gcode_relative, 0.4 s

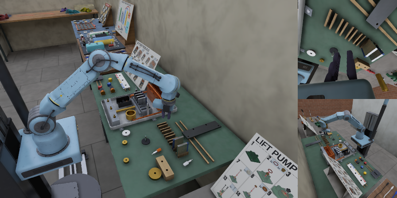R 646 -179 140, -1 -1 -100, 73 -68 -1, 18. Base. Camera 284 -844 772, 30 77 -57, 92 -38 -3

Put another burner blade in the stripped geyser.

G91 G1 X7.1 Y-80.8 Z-17.3 A-0.3 B-0.1 C-35.2 S18.0
